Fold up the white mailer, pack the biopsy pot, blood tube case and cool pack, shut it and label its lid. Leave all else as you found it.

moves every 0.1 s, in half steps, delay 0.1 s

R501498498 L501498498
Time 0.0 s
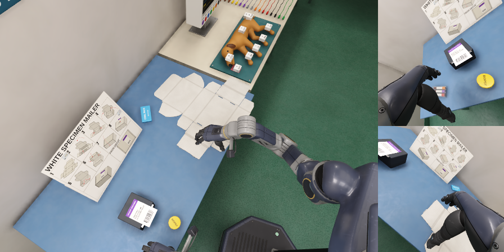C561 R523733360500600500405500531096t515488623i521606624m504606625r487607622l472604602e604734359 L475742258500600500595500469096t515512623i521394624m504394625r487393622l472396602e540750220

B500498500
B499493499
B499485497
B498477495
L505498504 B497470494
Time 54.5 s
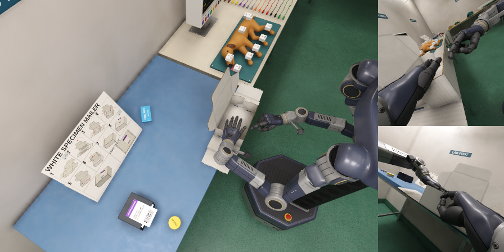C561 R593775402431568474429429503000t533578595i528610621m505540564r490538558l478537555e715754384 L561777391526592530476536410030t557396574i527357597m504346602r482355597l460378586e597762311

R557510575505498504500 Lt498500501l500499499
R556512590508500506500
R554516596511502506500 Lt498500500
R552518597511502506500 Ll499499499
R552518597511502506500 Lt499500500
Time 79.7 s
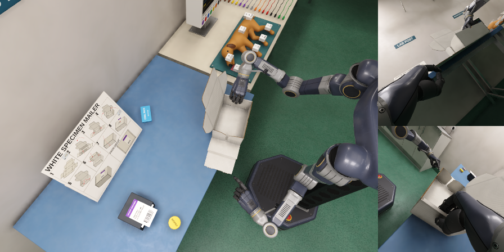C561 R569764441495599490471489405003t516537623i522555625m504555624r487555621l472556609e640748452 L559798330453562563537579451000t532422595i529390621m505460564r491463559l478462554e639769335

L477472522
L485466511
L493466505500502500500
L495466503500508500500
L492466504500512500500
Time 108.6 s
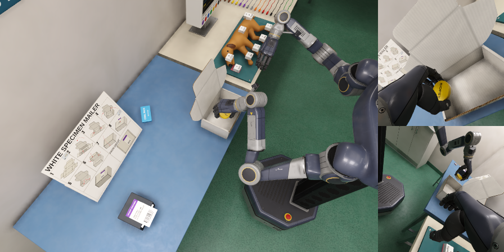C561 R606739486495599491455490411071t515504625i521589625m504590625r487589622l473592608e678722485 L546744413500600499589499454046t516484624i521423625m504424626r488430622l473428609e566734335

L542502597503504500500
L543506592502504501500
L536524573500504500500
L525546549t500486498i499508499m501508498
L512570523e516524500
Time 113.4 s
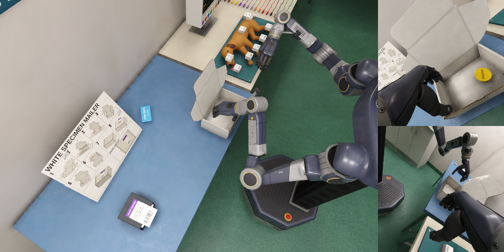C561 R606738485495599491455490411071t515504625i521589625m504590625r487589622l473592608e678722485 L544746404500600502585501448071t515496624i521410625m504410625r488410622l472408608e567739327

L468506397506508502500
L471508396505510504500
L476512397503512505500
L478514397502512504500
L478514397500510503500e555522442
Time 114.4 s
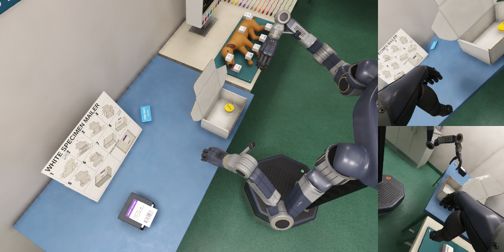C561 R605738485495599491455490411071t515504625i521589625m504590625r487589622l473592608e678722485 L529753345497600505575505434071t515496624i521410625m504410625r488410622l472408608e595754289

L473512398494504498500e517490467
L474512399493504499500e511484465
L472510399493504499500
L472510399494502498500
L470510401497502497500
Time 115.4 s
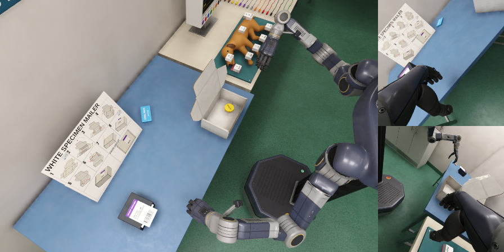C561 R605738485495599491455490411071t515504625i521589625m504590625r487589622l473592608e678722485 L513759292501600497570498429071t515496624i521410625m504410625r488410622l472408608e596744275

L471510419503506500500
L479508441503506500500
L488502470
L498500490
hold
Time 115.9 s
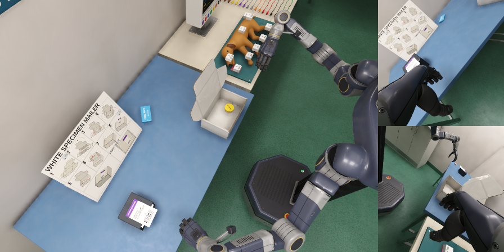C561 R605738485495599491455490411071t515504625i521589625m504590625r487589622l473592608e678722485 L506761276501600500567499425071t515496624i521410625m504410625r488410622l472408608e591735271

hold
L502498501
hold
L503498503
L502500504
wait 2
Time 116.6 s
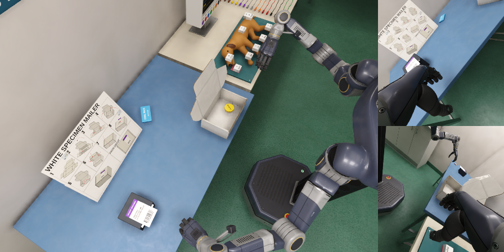C561 R605738485495599491455490411071t515504625i521589625m504590625r487589622l473592608e678722485 L506761276501600500567499426071t515496624i521410625m504410625r488410622l472408608e591735271

L503498500
hold
B501503500
B506510500
B512521500
L495504496 B518532500
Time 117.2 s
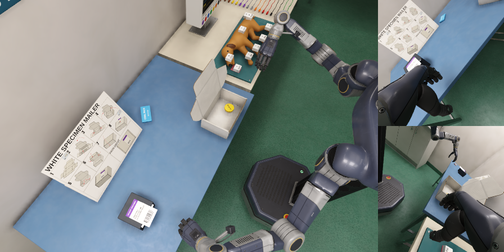C561 R604738484495599491455489411071t515504625i521589625m504590625r487589622l473592608e676722484 L504760275500600499567499426071t515496624i521410625m504410625r488410622l472408608e589735270

B523541500
B527547500
B529552501
B530554501
B530554500
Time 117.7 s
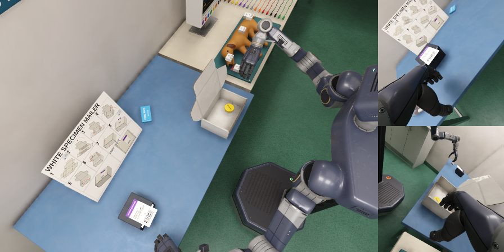C561 R578738468495599491455490411071t515504625i521589625m504590625r487589622l473592608e654722470 L479761259501600500567499426071t515496624i521410625m504410625r488410622l472408608e567735256

B528551500
B526547500
B522540500
B518531500
B512521501
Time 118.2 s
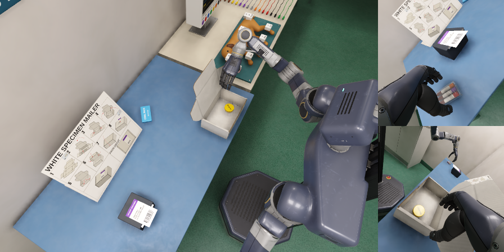C561 R551738451496600491455490411071t515504625i521589625m504590625r487589622l473592608e625722451 L452762242501600500567499426071t515496624i521410625m504410625r488410622l472408608e538735237

B506511500
hold
hold
hold
hold
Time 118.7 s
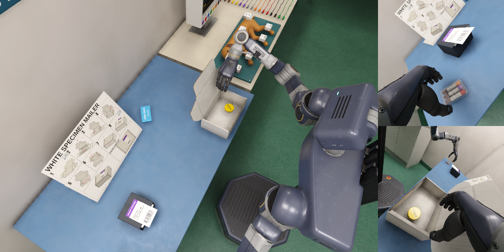C561 R550738450495599491455490411071t515504625i521589625m504590625r487589622l473592608e622722449 L451761241500600500567499426071t515496624i521410625m504410625r488410622l472408608e535735235

hold
hold
hold
hold
L505516507
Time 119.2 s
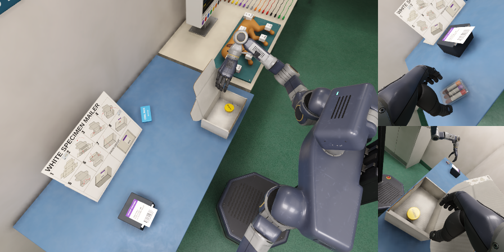C561 R549738449495599491455490411071t515504625i521589625m504590625r487589622l473592608e622722450 L450761241501600500567499426071t515496624i521410625m504410625r488410622l472408608e535735235

L507536511502498501500
L508548509
L508548506499498502500
L505542504
L502534501
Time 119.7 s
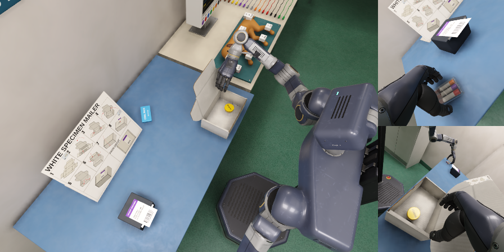C561 R549738449495599491455490411071t515504625i521589625m504590625r487589622l473592608e622722450 L451773243500600500568500427071t515496624i521410625m504410625r488410622l472408608e538742239

L502520501
hold
hold
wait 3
L503498497
hold
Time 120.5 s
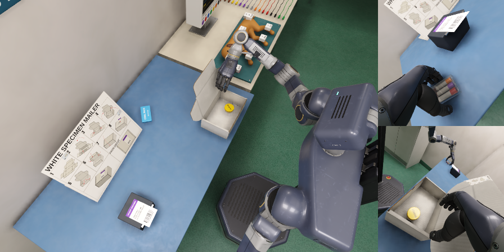C561 R549738449495599491455490411071t515504625i521589625m504590625r487589622l473592608e622722449 L451776243500600500568500427071t515496624i521410625m504410625r488410622l472408608e539743239

L503498500
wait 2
Lt500496500i500504500m500504500r500504500l500504501
Lt500495500i500505500m500505500r500505500l500505501
Lt500495500i500505500m500505500r500505500l500506501
Lt500495500i500505500m500505500r500505500l500505500
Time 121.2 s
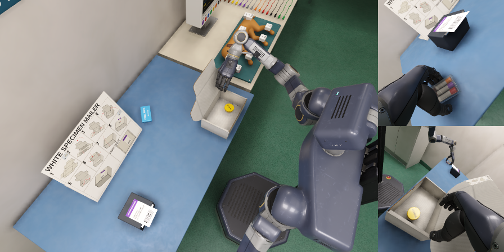C561 R549738449495599491455490411071t515504625i521589625m504590625r487589622l473592608e622722450 L452776243500600500568500427064t515493624i521414625m504414625r488414622l473413609e539743239

Lt500496500i500505500m500505500r500505500l500504500
Lt499496500i500505500m500505500r500505500l500504500
Lt499496500i500505500m500505500r500505500l500504500
Lt500496500i500505500m500505500r500505500l500504500
Lt500496500i500505500m500505500r500505500l500504500
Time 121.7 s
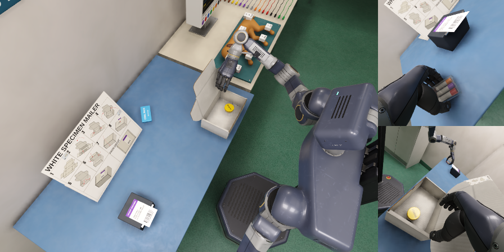C561 R549738449495599491455490411071t515504625i521589625m504590625r487589622l473592608e622722450 L452776243500600500568500427051t515487624i521421625m504421626r488421622l473420609e539743239

Lt500499500i500501500m500501500r500506500l500505500
Lt500493499i500502499m500501499r500501500
Lt500487498i500504499m500502499r500501500
Lt500484498i500506499m500503499
Lm500504499
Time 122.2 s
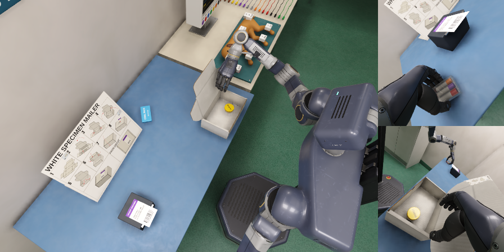C561 R549738449495599491455490411071t515504625i521589625m504590625r487589622l473592608e622722450 L452776243500600500568500427049t515486624i521423625m504423625r488423622l473425609e539743239

Lt500485498i500509499m500506499r500503499l500502500
hold
hold
R520496519e518480507 L503470500
R542494540e540462512 L503442503
R561490558e551446513 L513426516
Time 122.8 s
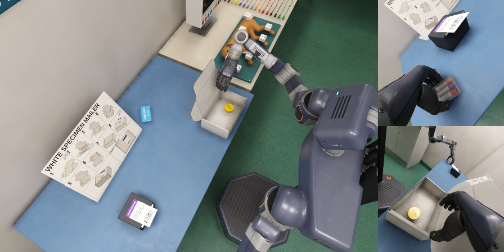C561 R552738452496599491455490411071t515504625i521589625m504590625r487589622l473592608e626718451 L451772243500600500568500427047t516486624i521423625m504423625r487424621l473427609e538741238

R572490570e552436512 L526428534500502500500
R577488573e548430508 L543450558500504500500
R572490570e533430507 L555472578501504498500t499485498i500508499r500502500
R560490559e517446504 L560482588501506498500
R545492542e507470501 L561484589500506500500e524532517
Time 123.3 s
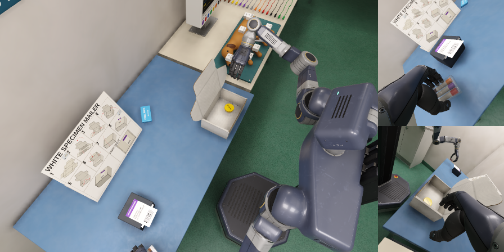C561 R569735469495599491455490411071t515504625i521589625m504590625r487589622l473592608e637703453 L460758255500600500566500425047t516486624i521423625m504423625r487424621l473427609e541744239

R526496522 L559484589500506500500e522526518
L557484591501506498500
L556484590501506498500
L554486591501506498500
L550488593
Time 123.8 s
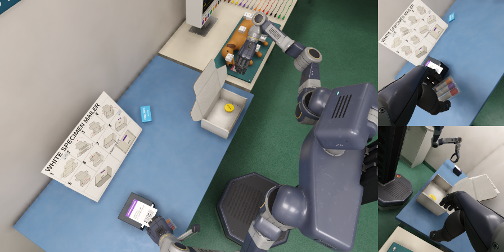C561 R575735475495599491455490411071t515504625i521589625m504590625r487589622l473592608e638699453 L476754280500600499562500422047t515486624i521423625m504423625r487423622l473427609e547752245

L546488595502504501500e491510521
L541490598
R501498498 L538490599501502498500
L541490598
L545490596t498485498m500505499
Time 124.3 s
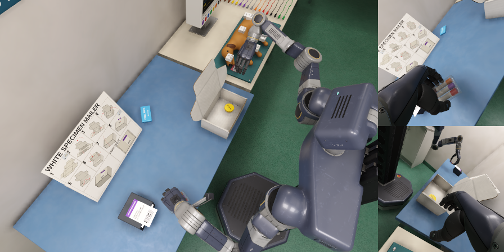C561 R575735475495599491455490411071t515504625i521589625m504590625r487589622l473592608e638699453 L488751308500600500560500420047t515486624i521423625m504423625r487423622l473427609e543755252

L548490593
L552488592e455488533
L554486591e448482538
L556486590e445480551
L557488588502498501500e445480561
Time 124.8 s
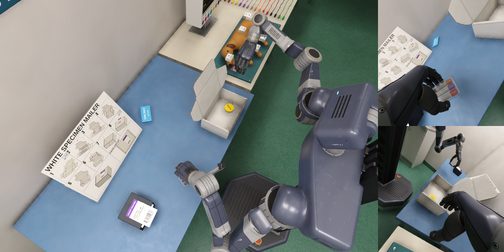C561 R575735475495599491455490411071t515504625i521589625m504590625r487589622l473592608e638699453 L502748334500600499560499420047t514486624i521424625m504423625r487423622l473427609e531753261

L557488588e446476572
L557488588e450472583
L557488591e458470589
L557490591e468470596
L556492590501498498500e478470599
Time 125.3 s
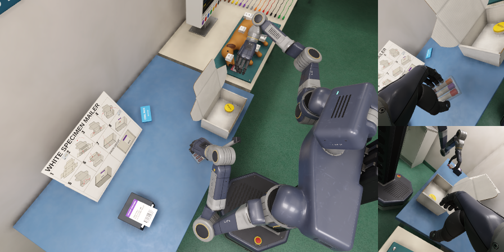C561 R575735475495599491455490411071t515504625i521589625m504590625r487589622l473592608e638699453 L517745360499600500560500420047t514486624i521424625m504423625r487423622l473427609e517745282

L556492590e488470599
L554494591t501485498i500507499r501503499e498470600
L552496592502498501500e507470596
L550498593e516470591
L549498595503498500500e524470587
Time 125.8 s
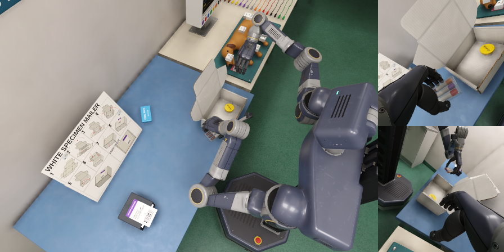C561 R575735475495599491455490411071t515504625i521589625m504590625r487589622l473592608e638699453 L532744386500600499562500421047t515486624i521424625m504423625r488423621l473427609e514737310

L548502593501496498500e531470582
L543504592500496500500e535470578
L539508589502496501500e538474567
L529528568t500484498r500501500
L519552544
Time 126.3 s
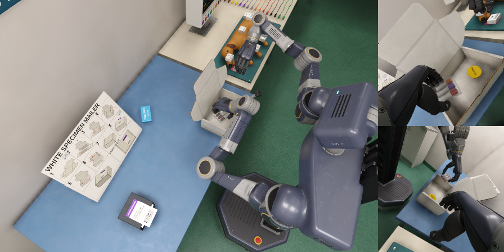C561 R575735476495599491455490411071t515504625i521589625m504590625r487589622l473592608e638699453 L546746414500600499565500424047t515486624i521424625m504423625r488423621l473427609e525728335

L507576516
L502588501
L498588496e507538475
L500580497e505532478
L500560497e507524485
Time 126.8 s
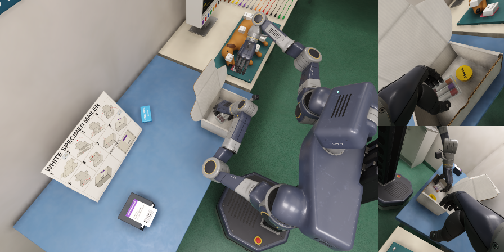C561 R575735475495599491455490411071t515504625i521589625m504590625r487589622l473592608e638699453 L547765418500600500565500424047t515486624i521424625m504423625r488423621l473427609e528736331

L500538497500498500500e505514491
L501516496
hold
hold
hold
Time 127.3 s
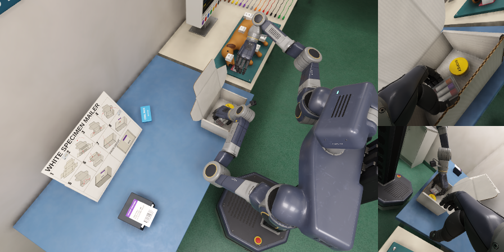C561 R575735475495599491455490411071t515504625i521589625m504590625r487589622l473592608e638699453 L547775418500600500565500424047t515486624i521424625m504423625r488423621l473427609e529740329

hold
L500498497
L498498496
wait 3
Lt500492500i500504500m500502500r500501500
Lt501500500i500501500m500501500r500501500
Lt500501500i500499500m500499500r500498500l500498500
Lt500502500i500497500m500497500r500497500l500497500
Lt500503500i500496500m500496500r500495500l500495500
Lt500504500i500495500m500495500r500495500l500491500
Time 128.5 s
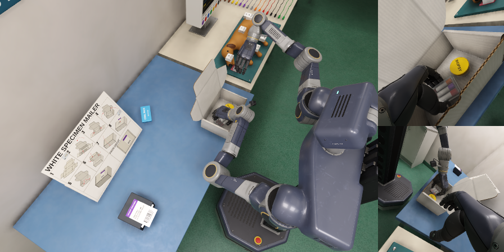C561 R575735475495599491455490411071t515504625i521589625m504590625r487589622l473592608e638699453 L547775418500600500565500424051t515488625i521422625m504422626r488421622l473425609e529740329

Lt500502500
Ll500494500
Lt500499500l500497500
hold
hold
L501470498t500508500i500492500m500492500r500491500l500492498
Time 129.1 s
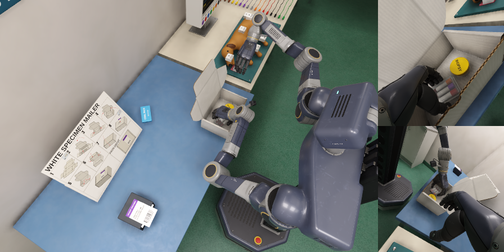C561 R575735475495599491455490411071t515504625i521589625m504590625r487589622l473592608e638699453 L547775418500600500565500424058t515490625i521417625m504417626r488417622l473415609e529740329

L501440498
L503422497i500493500
L501414496r500498500
L500410497e488456524
L496412492503498500500e486456520
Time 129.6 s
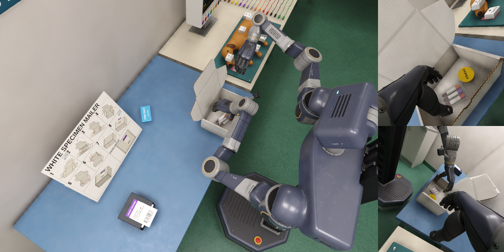C561 R575735475495599491455490411071t515504625i521589625m504590625r487589622l473592608e638699453 L547757418500600500565500424074t515498625i521409625m504409626r488408622l473407608e527734333

L476424470514488499500
L452438445526476500500
L437448428530466501500
L437450422530460498500
L442444426523458501500e477502465
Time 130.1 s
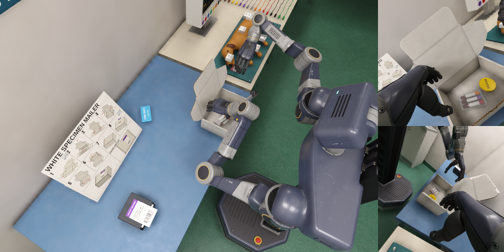C561 R575735475495599491455490411071t515504625i521589625m504590625r487589622l473592608e638699453 L536738407498598519579513440075t515498625i521408625m504409626r488408622l473407608e521732327

L448442431512456502500e479482488
L452454445503462500500e468456492
L453470456497468497500e438406475
L447482457493472496500e431382459
L430500453492472491500e444408442
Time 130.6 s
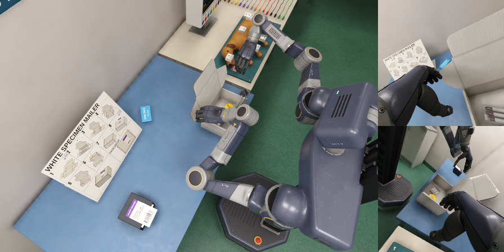C561 R575735476495599491455490411071t515504625i521589625m504590625r487589622l473592608e638699453 L521726392490597524595516472075t515498625i521408625m504409626r488408622l473407608e511722320

L414518453496470486500e461442431
L405530458497470485500e470456429
L403534467494468485500e480468445
L404538475493464486500e492488472
L404542481490462490500e500502497
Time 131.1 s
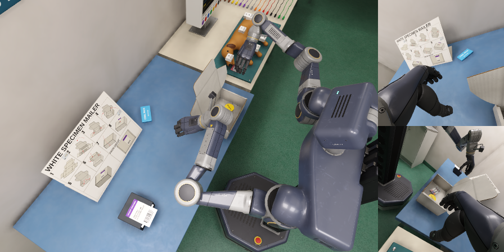C561 R575735475495599491455490411071t515504625i521589625m504590625r487589622l473592608e638699453 L497733381497599516600503501075t515498625i521408625m504409626r488408622l473407608e500705303

L404544488485458493500e505502522
L405542492484456494500e510498544
L419536495484460497500e513498550
L437528498487468500500e515496548
L467514499492482501500
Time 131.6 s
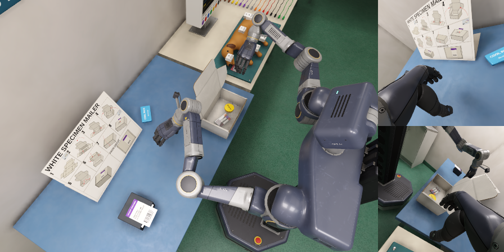C561 R575735476495599491455490411071t515504625i521589625m504590625r487589622l473592608e638699453 L470746378500600501591499541075t515498625i521408625m504409626r488408622l473407608e502705311

L491502498
hold
L503498497502500501500
hold
hold
